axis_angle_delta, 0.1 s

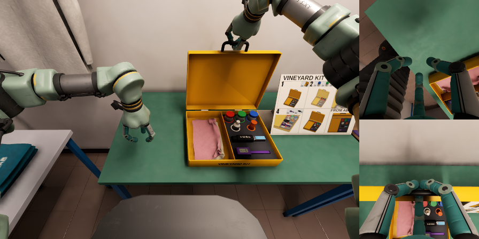R 760 -226 391, 62 1 -78, -38 -87 -31, 1, tips 0 -9 146, 8 4 145, -7 4 145. L 451 141 169, 0 0 -100, 100 1 0, 35, tips 0 26 146, 22 -13 147, -22 -13 147. Base. Head 0 46. Camera 109 1 618, 69 0 -72, 0 -100 0

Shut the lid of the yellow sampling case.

right position: -6.5 -0.2 0.0; rotation: 0.00 1.00 0.00 5.0; gripper: 0.3; thumb: 0.0 -0.1 0.0; index: 0.1 0.1 0.1; middle: -0.2 0.1 0.0
left position: 0.0 -0.1 0.0; rotation: 0.99 -0.14 -0.09 0.1; gripper: 3.5; thumb: 0.0 0.0 0.0; index: 0.1 0.0 0.0; middle: -0.1 0.0 0.0
base: 0.0 0.0 0.0
head: 0.1 -0.1
